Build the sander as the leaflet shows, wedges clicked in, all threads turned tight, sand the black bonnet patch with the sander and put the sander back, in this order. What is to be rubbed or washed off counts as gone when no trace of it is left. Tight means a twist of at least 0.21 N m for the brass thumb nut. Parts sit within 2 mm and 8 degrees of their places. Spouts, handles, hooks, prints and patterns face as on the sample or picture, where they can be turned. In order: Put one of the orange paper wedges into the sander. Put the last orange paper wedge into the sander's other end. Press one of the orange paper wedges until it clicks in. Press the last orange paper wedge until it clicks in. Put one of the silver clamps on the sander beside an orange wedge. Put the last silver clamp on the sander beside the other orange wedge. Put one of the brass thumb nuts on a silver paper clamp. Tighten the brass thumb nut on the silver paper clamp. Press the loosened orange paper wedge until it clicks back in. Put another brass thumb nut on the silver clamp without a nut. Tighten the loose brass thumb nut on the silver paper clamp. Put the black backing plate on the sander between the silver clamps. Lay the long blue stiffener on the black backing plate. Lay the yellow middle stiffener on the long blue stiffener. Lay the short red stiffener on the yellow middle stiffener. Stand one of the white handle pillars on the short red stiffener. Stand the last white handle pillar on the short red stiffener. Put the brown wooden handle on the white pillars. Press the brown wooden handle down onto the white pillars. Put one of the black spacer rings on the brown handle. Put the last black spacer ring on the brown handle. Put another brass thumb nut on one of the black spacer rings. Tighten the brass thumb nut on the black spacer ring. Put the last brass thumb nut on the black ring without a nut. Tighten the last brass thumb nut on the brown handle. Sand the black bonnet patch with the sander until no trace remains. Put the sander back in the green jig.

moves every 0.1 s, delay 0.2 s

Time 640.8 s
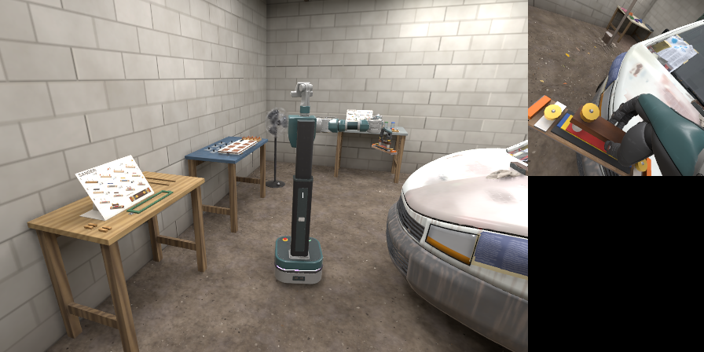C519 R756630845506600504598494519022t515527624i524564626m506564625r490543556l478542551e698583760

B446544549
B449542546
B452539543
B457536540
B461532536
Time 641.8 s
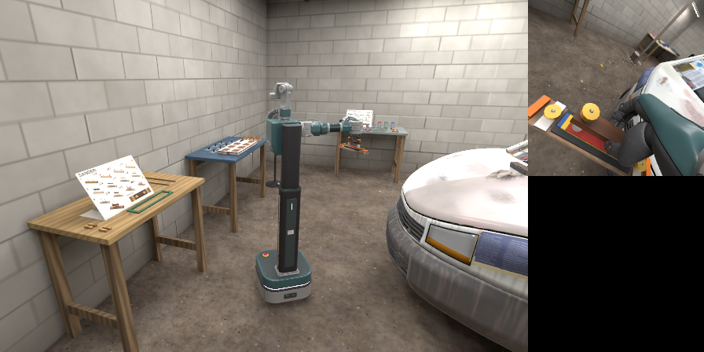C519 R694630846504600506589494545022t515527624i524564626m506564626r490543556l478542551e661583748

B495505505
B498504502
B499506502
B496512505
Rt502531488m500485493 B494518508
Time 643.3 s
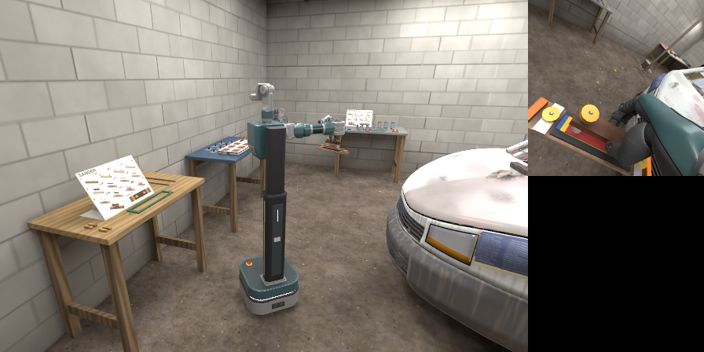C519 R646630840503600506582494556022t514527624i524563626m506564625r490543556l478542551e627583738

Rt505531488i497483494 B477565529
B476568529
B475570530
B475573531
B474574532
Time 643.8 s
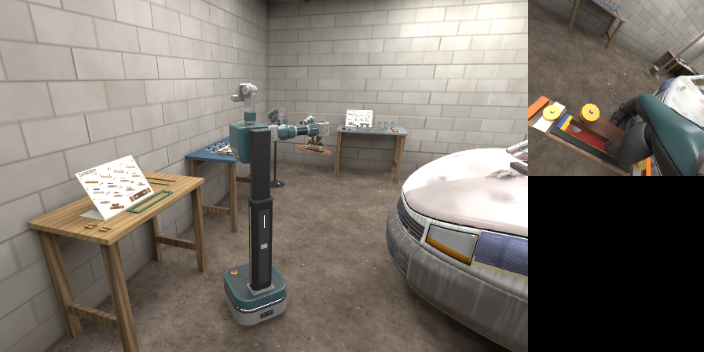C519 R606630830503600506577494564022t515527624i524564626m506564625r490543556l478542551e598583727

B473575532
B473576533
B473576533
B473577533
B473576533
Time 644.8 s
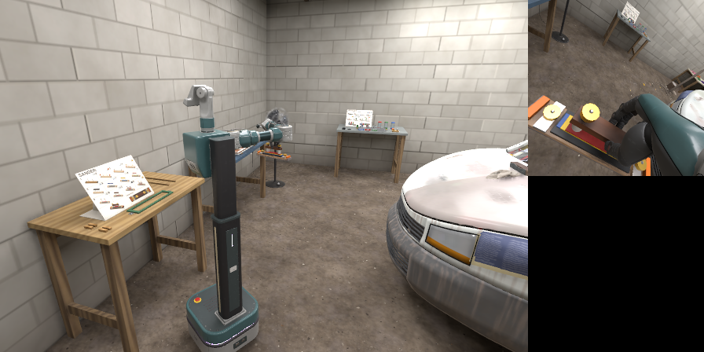C519 R518630792501600507560494580022t515527624i524564626m506564625r490543556l478542551e533583690

B477567529
B478564528
B479561526
B480557524
B482553523
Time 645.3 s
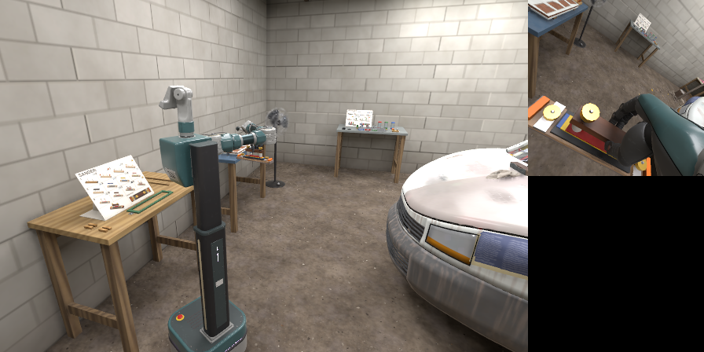C519 R482630768501600507552494585022t515527624i524564626m506564625r490543556l478542551e506583669

B484549521
B485545519
B486540517
B488535515
B490530514
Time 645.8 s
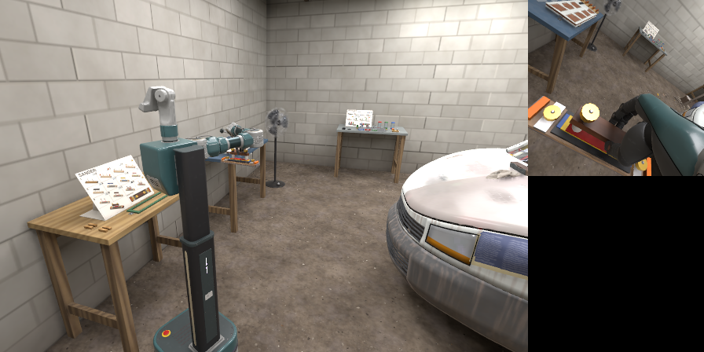C519 R456630749500600507545494589022t515527624i524564626m506564625r490543556l478542551e488583651

B492526511
B493520509
B495515506
B497509504
hold
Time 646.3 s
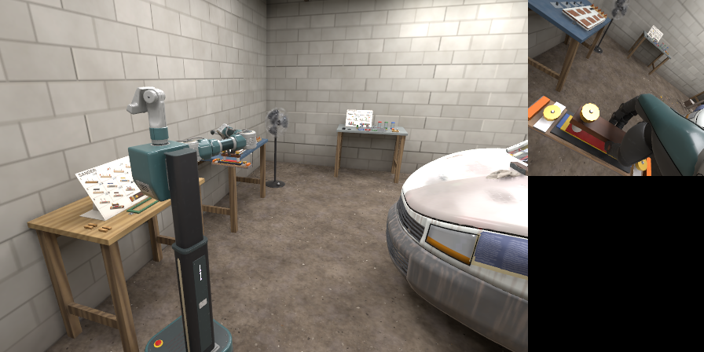C519 R443630738500600507542494591022t515527624i524564626m506564625r490543556l478542551e478583640

hold
hold
hold
hold
hold
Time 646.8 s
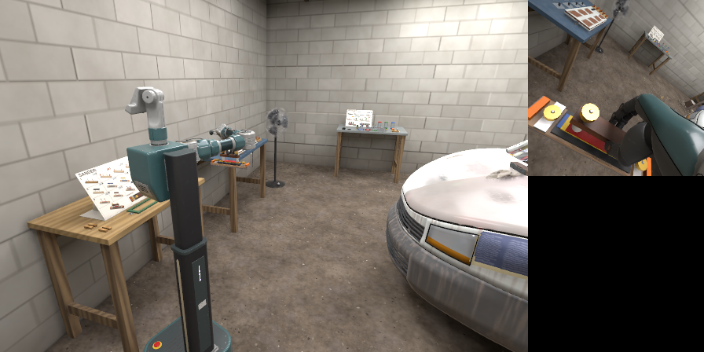C519 R442630737500600507541494591022t515527624i524564626m506564625r490543556l478542551e477583638

hold
hold
hold
hold
hold
hold
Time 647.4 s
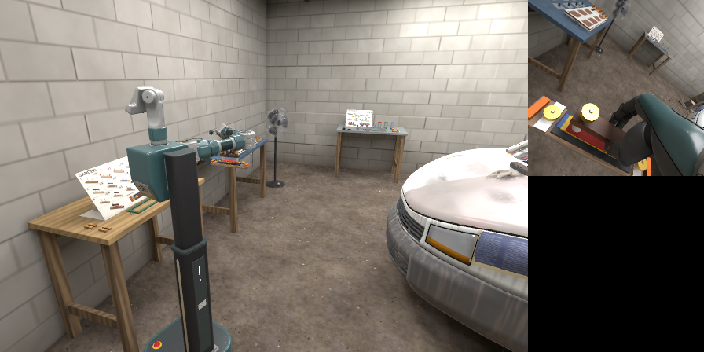C519 R442630736500600507541494591022t515527624i524564626m506564625r490543556l478542551e477583638

R489498492500496500500
R478500486500491500500
R464502479500486500500
R456502475500483500500
R450504473500481501500
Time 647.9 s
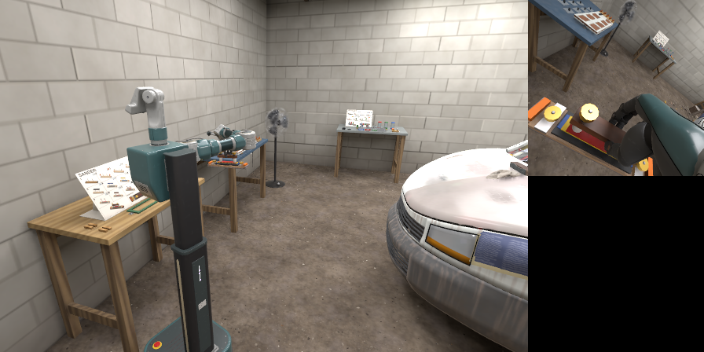C519 R437631733499600507534494594022t515527624i524564626m506564625r490543556l478542551e477583638

R449504472499481501500
R450505472499481501500
R450504472499480501500e495505507
R450504473500480501500
R449504473500480501500
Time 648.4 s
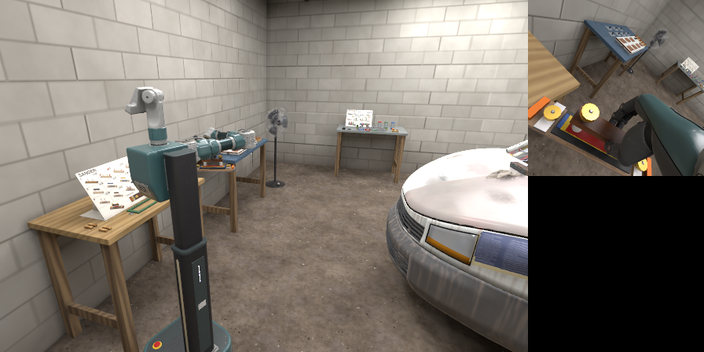C519 R412634721497600506503494600022t515527624i524564626m506564625r490543556l478542551e477582638

R449505472500480501500
R449504472499480501500
R450503472499481501500
R450504473500481500500
R450504472500480500500
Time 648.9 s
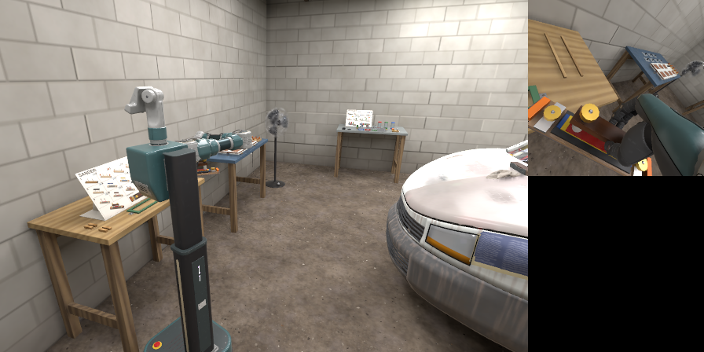C519 R386638708494600503469495595022t515527624i524564626m506564625r490543556l478542551e472584644

R450504473500480501500
R450504472499480501500
R450504472499481501500
R449504472500481501500
R449504473500481501500
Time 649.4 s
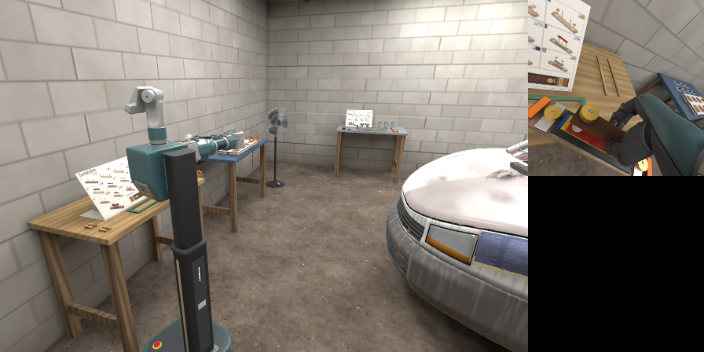C519 R358642694493600500436496577022t515527624i524564626m506564625r490543556l478542551e458587655

R449504473500480501500
R450504473500480501500
R451505473500481501500e461506516
R453507474499482501500
R459513477499484501500
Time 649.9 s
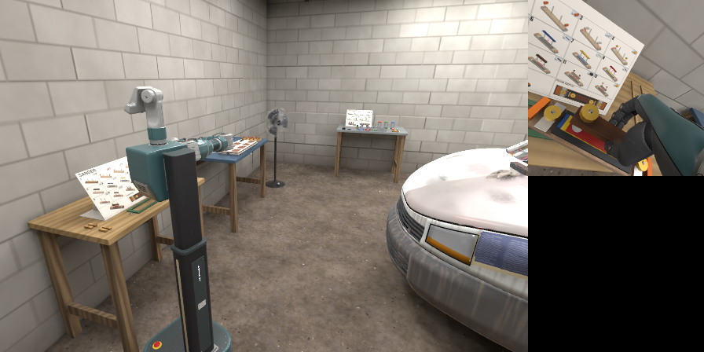C519 R335645682493600498416495554022t515527624i524564626m506564625r490543556l478542551e444591663

R468520481500487500500
R481527488500492500500
R491528494
R499527497
R501521498
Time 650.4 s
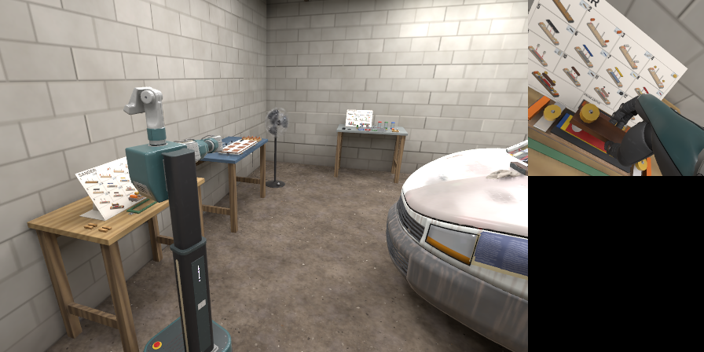C519 R318656674494600496406495534022t515527624i524564626m506564625r490543556l478542551e427596668

R501510498
R500502498
hold
hold
hold
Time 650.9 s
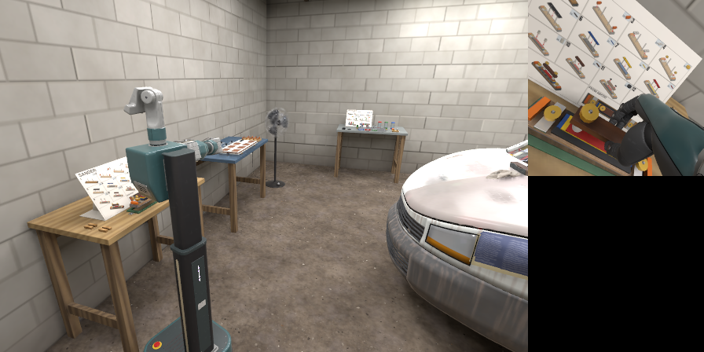C519 R318664674493600496406495534022t515527624i524564626m506564625r490543556l478542551e426599668

hold
R500496499
hold
R500496499
hold
hold
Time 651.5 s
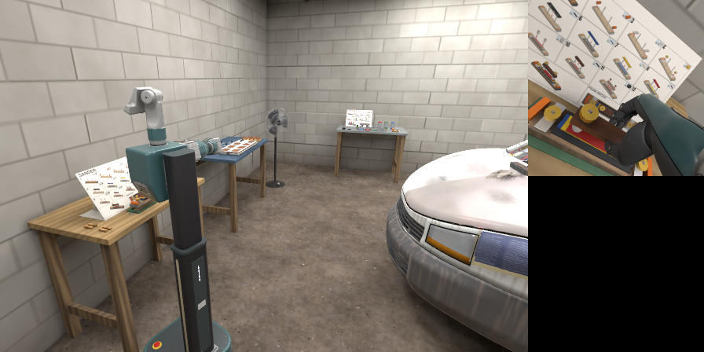C519 R318664674493600496406495534022t515527624i524564626m506564625r490543556l478542551e425599668

hold
hold
R502500501503499499500
R503503503504498499500
R503503502503498499500
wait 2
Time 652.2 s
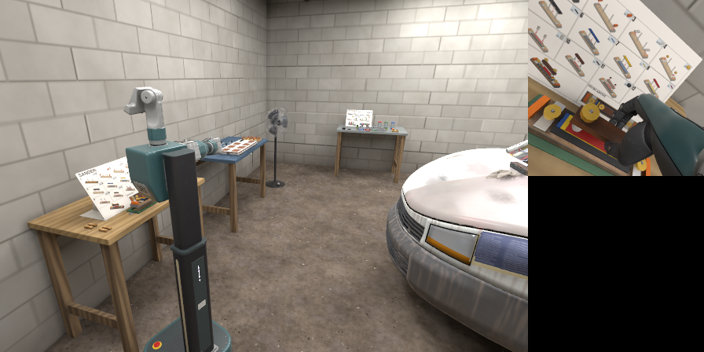C519 R318665675494600498406495533022t515527624i524564626m506564625r490543556l478542551e425599668

hold
hold
hold
R500498498502501499500
R500500497
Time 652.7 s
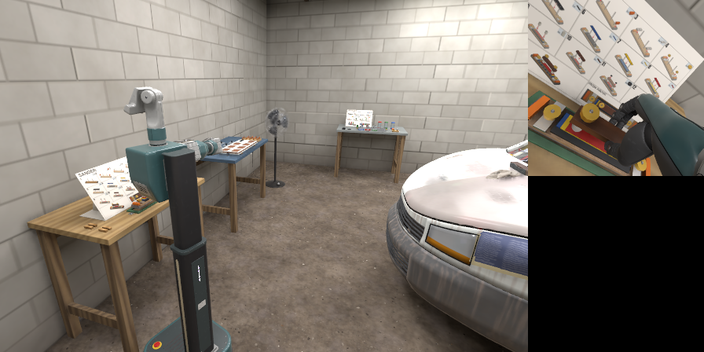C519 R319666675494600499405495532022t515527624i524564626m506564625r490543556l478542551e426600668

R500502496502501500500
R500502497501500500500
R500501498
R500500497
R500499496
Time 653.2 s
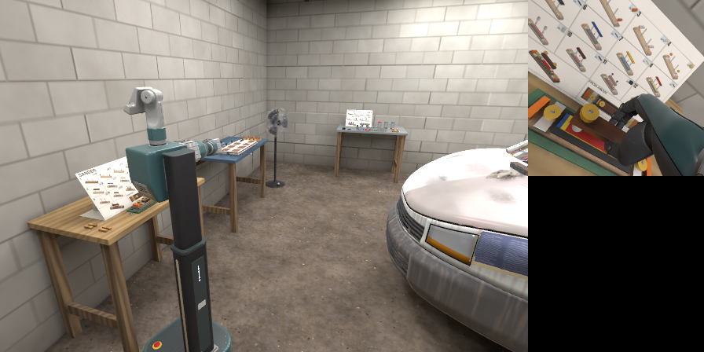C519 R319667675495600502406495533022t515527624i524564626m506564625r490543556l478542551e425600668

R499498495
R500498496499500501500
R500499498498500501500
R502500501497500501500
R501500501497500501500
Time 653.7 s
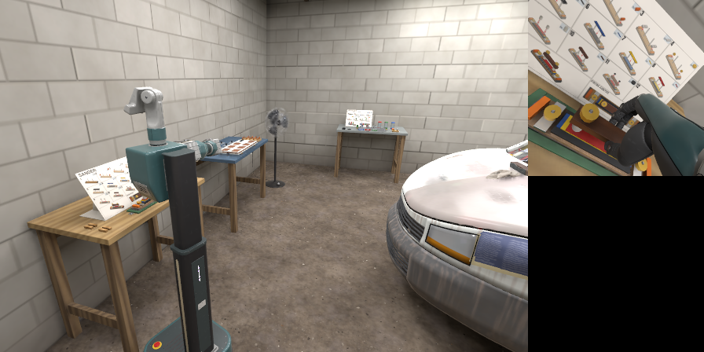C519 R318668674495600501406495532022t515527624i524564626m506564625r490543556l478542551e424601668

R501499501
R500498499
hold
hold
hold
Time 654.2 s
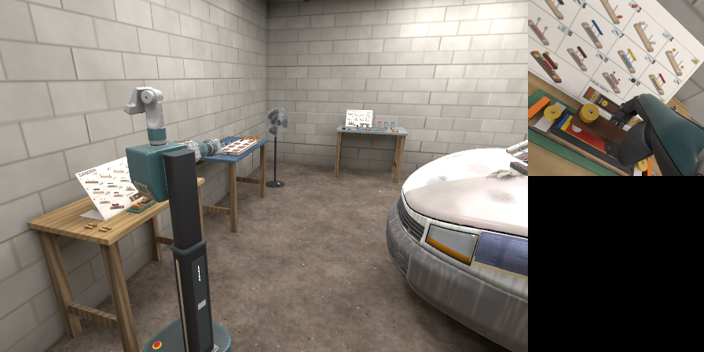C519 R319670675494600497406495533022t515527624i524564626m506564625r490543556l478542551e425601668

hold
R500495498499500500500
hold
R501495499
R502496499
R503496500
